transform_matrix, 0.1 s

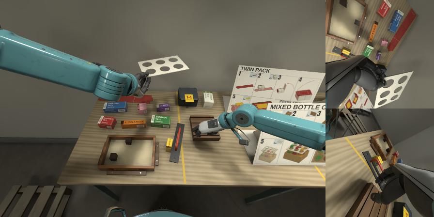R 454 -198 93, 29 -9 -95, 6 100 -8, 30, tips 15 24 124, 24 69 125, 6 70 125. L 557 64 344, 92 -39 -1, 1 0 100, 0, tips 15 -38 124, 23 -52 125, 6 -52 125. Base. Head 0 48. Camera 112 0 648, 67 0 -74, 0 -100 0
right matrix: -0.956 0.062 0.287 0.454 0.037 0.995 -0.090 -0.198 -0.291 -0.076 -0.954 0.093; gripper: 0.030; thumb: 0.015 0.024 0.124; index: 0.024 0.069 0.125; middle: 0.006 0.070 0.125
left matrix: 0.389 0.009 0.921 0.557 0.921 0.002 -0.389 0.064 -0.005 1.000 -0.008 0.344; gripper: 0.000; thumb: 0.015 -0.038 0.124; index: 0.023 -0.052 0.125; middle: 0.006 -0.052 0.125
base: 0.000 0.000 0.000
head: -0.001 0.832

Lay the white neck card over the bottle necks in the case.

right matrix: -0.957 0.138 0.256 0.462 0.122 0.989 -0.078 -0.153 -0.264 -0.043 -0.964 0.097; index: 0.024 0.069 0.126
left matrix: 0.390 0.009 0.921 0.557 0.921 0.002 -0.390 0.064 -0.006 1.000 -0.008 0.344; thumb: 0.015 -0.048 0.120; index: 0.022 -0.047 0.123; middle: 0.005 -0.047 0.123
head: -0.002 0.832
